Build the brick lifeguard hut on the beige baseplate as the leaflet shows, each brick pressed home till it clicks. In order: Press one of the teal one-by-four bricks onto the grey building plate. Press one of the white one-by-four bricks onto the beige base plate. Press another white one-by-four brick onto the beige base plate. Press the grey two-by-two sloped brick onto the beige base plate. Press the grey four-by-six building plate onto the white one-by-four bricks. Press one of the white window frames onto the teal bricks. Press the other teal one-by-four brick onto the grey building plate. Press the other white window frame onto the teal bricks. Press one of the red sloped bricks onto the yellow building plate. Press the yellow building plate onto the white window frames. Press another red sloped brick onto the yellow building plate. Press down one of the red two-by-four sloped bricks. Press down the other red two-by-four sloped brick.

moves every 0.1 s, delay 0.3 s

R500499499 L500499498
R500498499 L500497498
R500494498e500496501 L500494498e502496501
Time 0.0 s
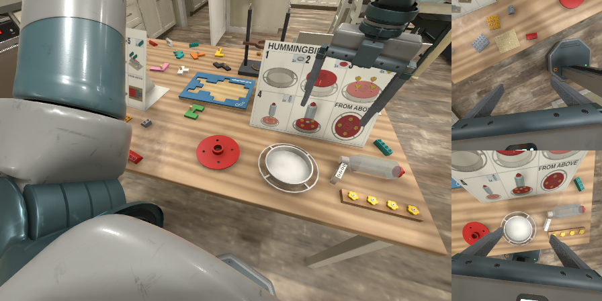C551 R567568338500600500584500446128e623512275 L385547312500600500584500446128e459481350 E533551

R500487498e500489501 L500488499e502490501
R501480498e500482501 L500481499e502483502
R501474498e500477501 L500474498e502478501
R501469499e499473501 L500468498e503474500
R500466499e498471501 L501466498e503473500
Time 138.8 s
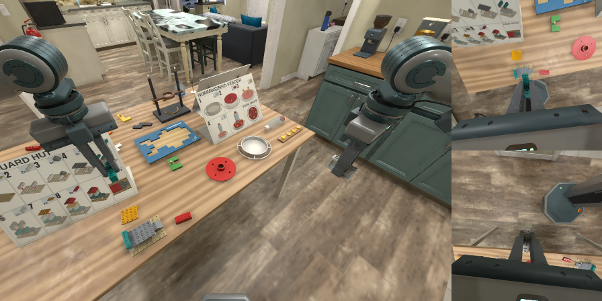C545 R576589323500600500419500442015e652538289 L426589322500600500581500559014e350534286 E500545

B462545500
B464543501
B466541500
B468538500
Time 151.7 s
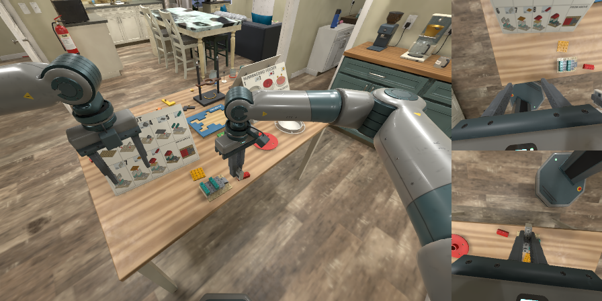C545 R510621346501600499419500442015e593553335 L434597327500600501577499563078e356536295 E500545

R448530519
R455534516 L500498498
R468538511
R482541506501500501500
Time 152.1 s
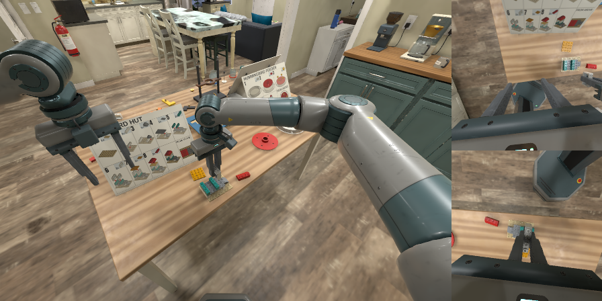C545 R489631354501600499419501442015e574559338 L427591322500600500577500564078e351535287 E500545

R493538503
R499532501
R501521500
hold
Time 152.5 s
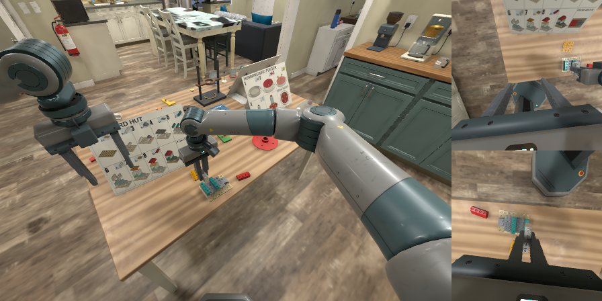C545 R478644357501600500419501442015e561566338 L427591322500600500577500564078e351535287 E500545

hold
hold
hold
hold
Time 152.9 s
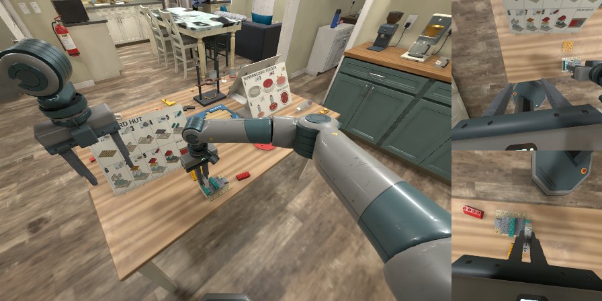C545 R478651357500600500419500442015e560571337 L427590322500600500577500564078e351535287 E500545

hold
hold
R502499499 L503498499
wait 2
L502499499
hold
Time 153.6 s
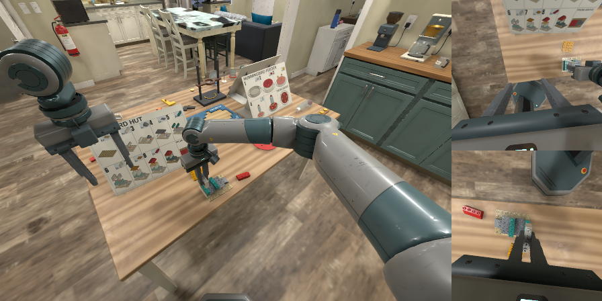C545 R478651357500600500419500442015e560571337 L427590322500600500577500564078e351535287 E500545

hold
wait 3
R501504499
R501509500
R501515500
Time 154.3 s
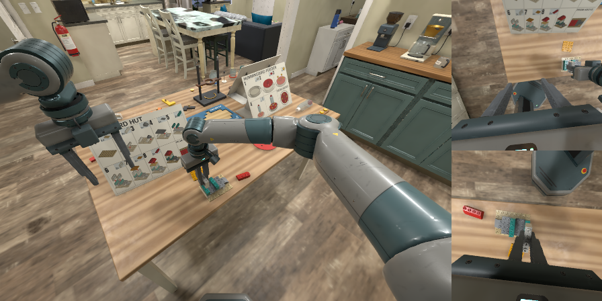C545 R478651357500600500419500442015e560571337 L427590322500600500577500564078e351535287 E500545

R501518500
R502518500
R501515499
R501509499
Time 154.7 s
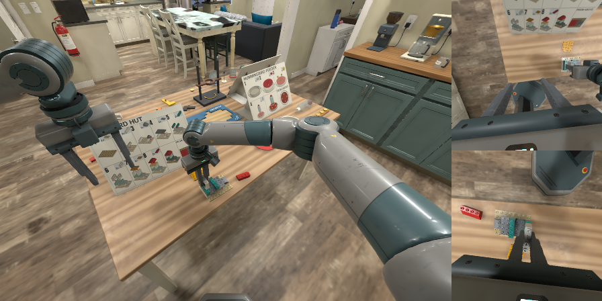C545 R478653358500600500419500442015e560573337 L427590322500600500577500564078e351535287 E500545

hold
hold
hold
hold
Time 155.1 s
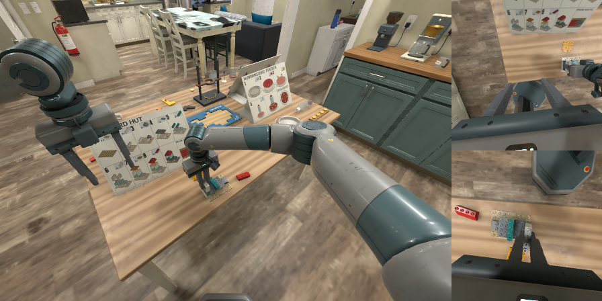C545 R478659358500600500419500442015e559576336 L427590322500600500577500564078e351534287 E500545

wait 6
R501500499
R501501499
R501502499
R501503499
R501504499
R501506499
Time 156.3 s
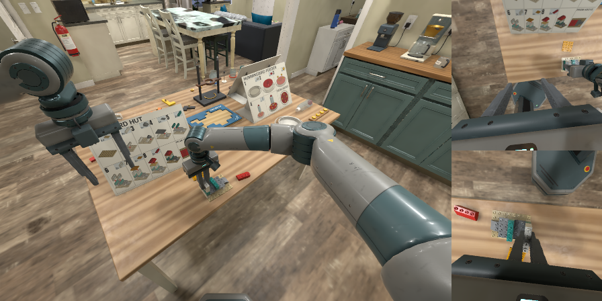C545 R478659358500600500419500442015e559576336 L427590322500600500577500564078e351535287 E500545

R501507499
R501509499
hold
hold
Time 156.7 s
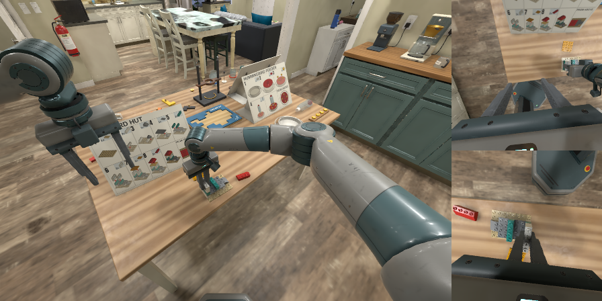C545 R478660358500600500419500442015e559577336 L427590322500600500577500564078e351535287 E500545

R501503499
R501501499
R501500499
hold
hold
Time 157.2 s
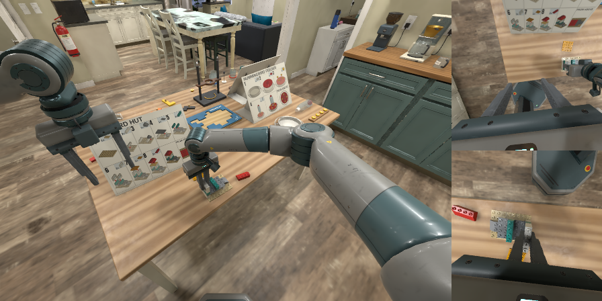C545 R478661358500600500419500442015e558577336 L427590322500600500577500564078e351535288 E500545

hold
hold
hold
hold
R501500499500500500510
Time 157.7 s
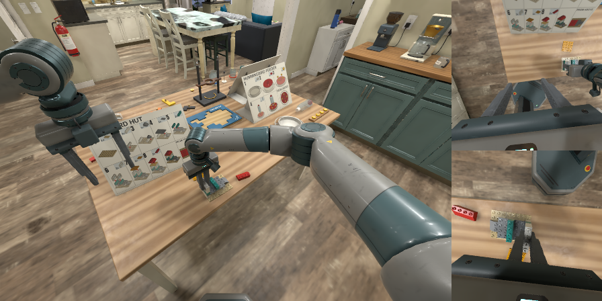C545 R478661358500600500419500442015e559577336 L427590322500600500577500564078e351535287 E500545

hold
hold
hold
hold
hold
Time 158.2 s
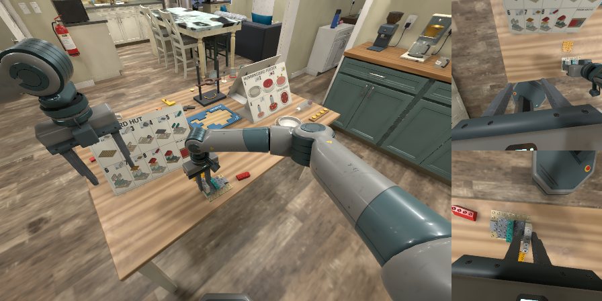C545 R478661358500600500419500442025e559577336 L427590322500600500577500564078e351535287 E500545

R501489499
R501478499
R501461499
R503447498500500500503
R508437496
R516435493500500500504e520461506
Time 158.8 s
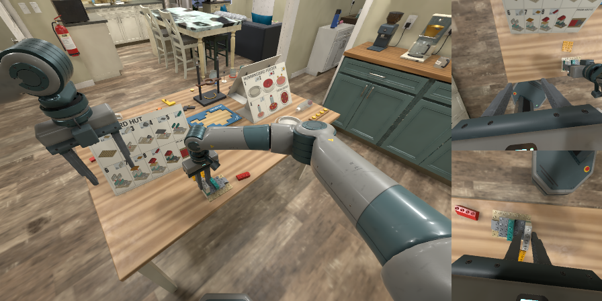C545 R478657358500600500419500442025e559576336 L427590322500600500577500564078e351534287 E500545

R530440488e532463504
R542447484500501500506
R554457479
R560465477499501500505
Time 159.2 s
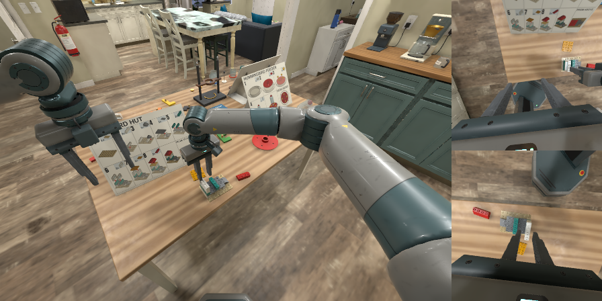C545 R481638357500600501419500442032e563565338 L427590322500600500577500564078e351535287 E500545

R563470475
R564472475499500500506
R564473475499500499500
R565473475499500499505
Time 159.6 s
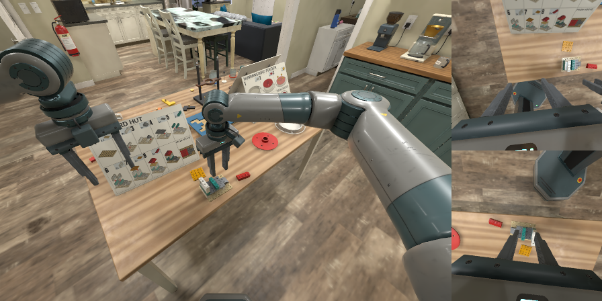C545 R497624351499600501418500442043e579556338 L427590322500600500577500564078e351535287 E500545

R565473475
R565473474499501499506
R565473475e559483468
R565473475499501500505e559483463
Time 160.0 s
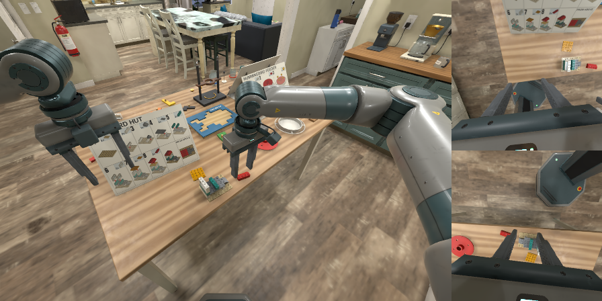C545 R517616343499600501418500442054e600551333 L427590322500600500577500564078e351535287 E500545

R565473475
R565473475499500500506
R564473475
R564473474499500499505
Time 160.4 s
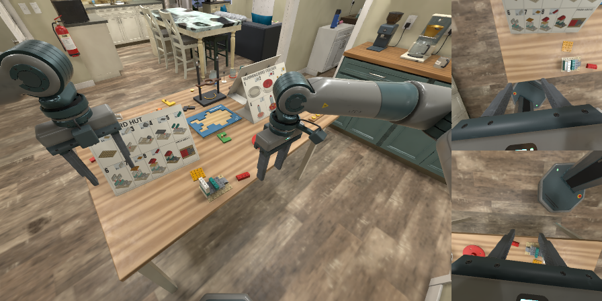C545 R538607336500600501418500443065e619546323 L427591322500600500577500564078e350535287 E500545

R563473475
R561474476499501499500
R553478479
R542482483e527495460
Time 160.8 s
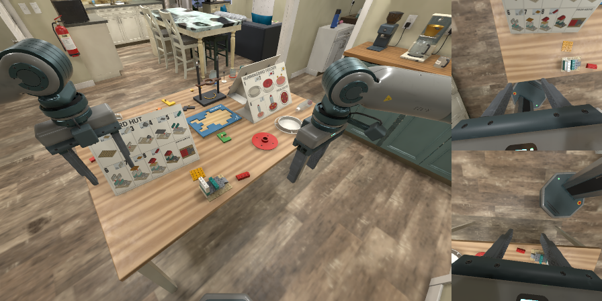C545 R558598328499600501418500443076e638542307 L427590322500600500577500564078e350535287 E500545

R527488489
R513494494500500499503
hold
R501499498500500500500
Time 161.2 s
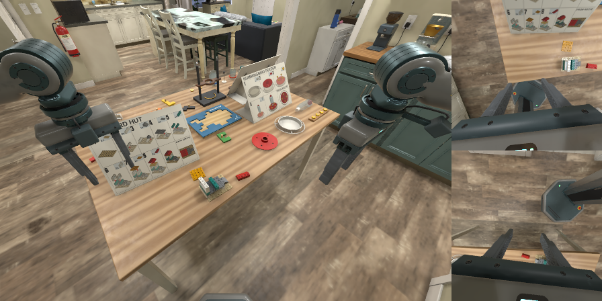C545 R575591322500600501417500444076e651540291 L427590322500600500577500564078e350535288 E500545

hold
hold
hold
hold
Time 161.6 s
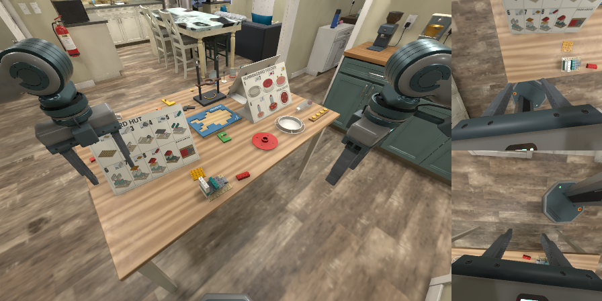C545 R577590321500600500417500444079e653539287 L427590322500600500577500564078e350535287 E500545

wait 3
R499499499
hold
hold
R499500499 B499502500
B496506498
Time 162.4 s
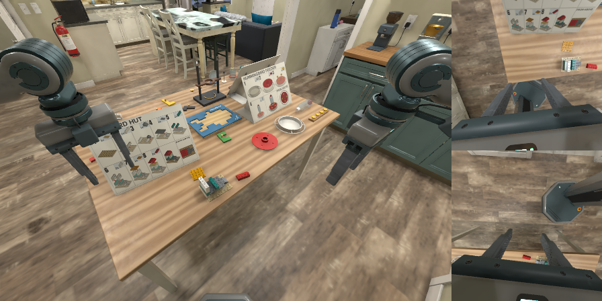C545 R577590321500600500417500444079e653539287 L427590322500600500577500564078e350535287 E500545

B492513495
B487521493
B483528492
B479534490
